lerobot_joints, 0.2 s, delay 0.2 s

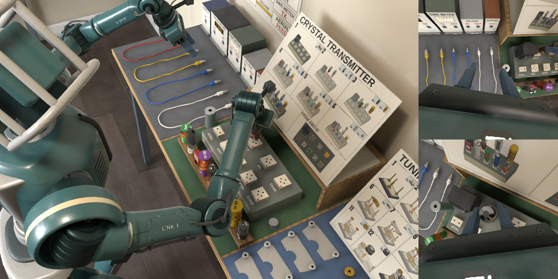R joints 60 1 -45 72 -140 84 7, 608 43 151, 39 33 -86, 64 -77 -1, 36. L joints 56 60 -30 108 -110 92 18, 519 327 264, 52 -13 -85, -26 -96 -1, 50. Torso joints 365. Base. Camera 118 -671 1080, 27 59 -76, 91 -42 0
{"right_j1.pos": 60.5, "right_j2.pos": 1.2, "right_j3.pos": -45.3, "right_j4.pos": 71.6, "right_j5.pos": -140.1, "right_j6.pos": 84.0, "right_j7.pos": 7.3, "right_grip.pos": 33, "left_j1.pos": 56.1, "left_j2.pos": 59.7, "left_j3.pos": -30.1, "left_j4.pos": 107.8, "left_j5.pos": -110.0, "left_j6.pos": 92.3, "left_j7.pos": 17.8, "left_grip.pos": 46, "t1.pos": 365.2, "forward.pos": 0.0, "left.pos": 0.0, "turn_left.pos": 0.0}

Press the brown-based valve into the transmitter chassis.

{"right_j1.pos": 60.3, "right_j2.pos": 1.3, "right_j3.pos": -45.3, "right_j4.pos": 71.5, "right_j5.pos": -140.2, "right_j6.pos": 83.7, "right_j7.pos": 7.1, "right_grip.pos": 26, "left_j1.pos": 56.1, "left_j2.pos": 59.7, "left_j3.pos": -30.0, "left_j4.pos": 107.8, "left_j5.pos": -110.0, "left_j6.pos": 92.3, "left_j7.pos": 17.8, "left_grip.pos": 46, "t1.pos": 365.2, "forward.pos": 0.0, "left.pos": 0.2, "turn_left.pos": 0.0}
